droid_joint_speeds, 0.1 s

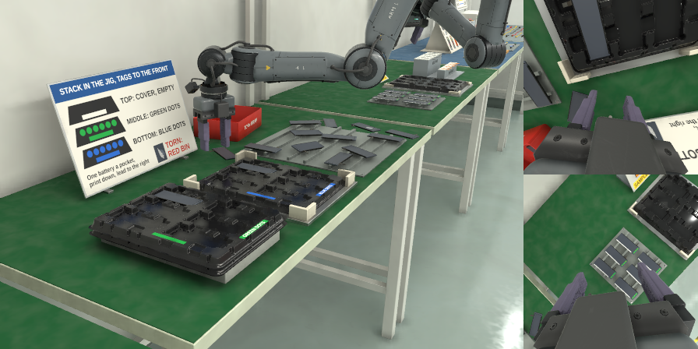R joints -2 0 28 124 2 -94 -1, 427 -459 228, 41 -23 -88, -46 -89 2, 94. L joints 12 8 32 81 6 -95 127, 434 515 56, 0 1 -100, 25 97 0, 50. Torso joints 549. Base. Camera -527 1456 481, 61 -71 -36, -76 -65 1

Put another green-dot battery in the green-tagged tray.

[0.00, 0.00, 0.00, 0.00, 0.00, 0.00, 0.00, 0.00, 0.07, -0.12, -0.44, -0.08, 0.06, 0.08, 0.08, 0.47, 0.000, 0.000, 0.000, 0.00]
